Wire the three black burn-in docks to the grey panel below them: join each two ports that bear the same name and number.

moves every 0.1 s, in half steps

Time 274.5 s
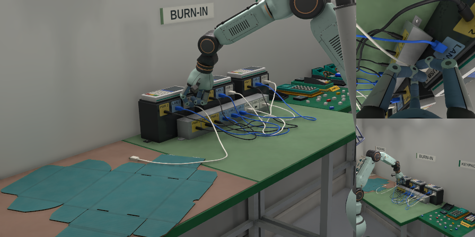C516 R509604668474593527435462566006t500506621i512506632m487505633e597517612

R497458465t500470518i506508502m495508502
R487456439500498500500t500486507i501502500m499502500
R474468415498496499500i499499499m502499499
R463488405499494497500i498498499
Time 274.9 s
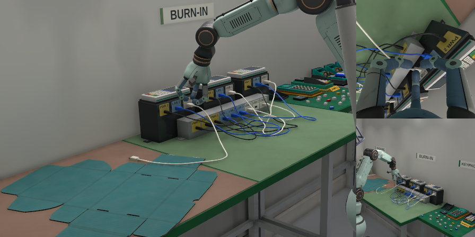C516 R506597653473593526434463565018t500484633i515510633m485509633e599514607

R459502401499494497500
R458508398498494499500i499499500
R458510398498494499500
R457510400498494499500
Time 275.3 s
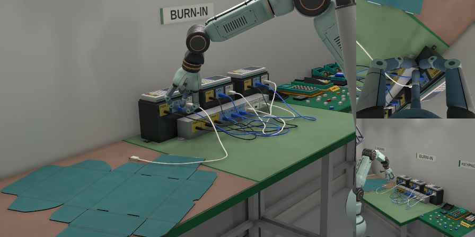C516 R496599631474593525430464562016t500484633i514509633m486508633e595515602

R453510403498494499500
R446508404498494499500
R433508417500494500500
R421510434499494502500
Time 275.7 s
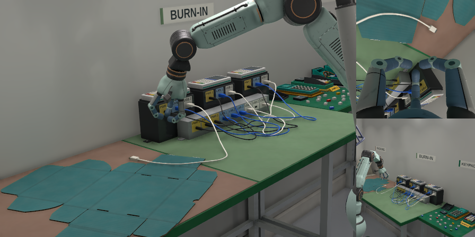C516 R483600612473593523428465559016t500484633i514508633m486508633e585520596

R407514463497494501500
R402520487498494499500
R420548502
R447572504499496502500
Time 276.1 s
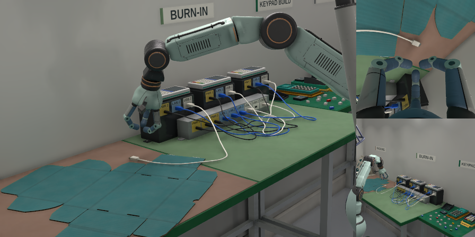C516 R465608609474594521425466557016t500484633i514508633m486508633e568536593

R474572503499494502500
R490562502
R497548501
R500530500
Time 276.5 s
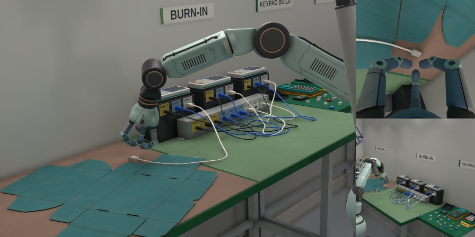C516 R462620609473594521424466556016t500484633i514508633m486508633e564542594

R502514501
hold
hold
R500500500
Rt500507503
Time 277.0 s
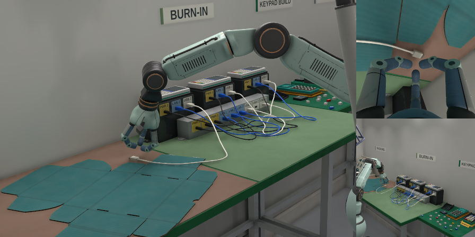C516 R463621609472594521424466556016t500484633i514508633m486508633e564542594

Rt500506504
Rt500512496
Rt500514493
Rt500514492
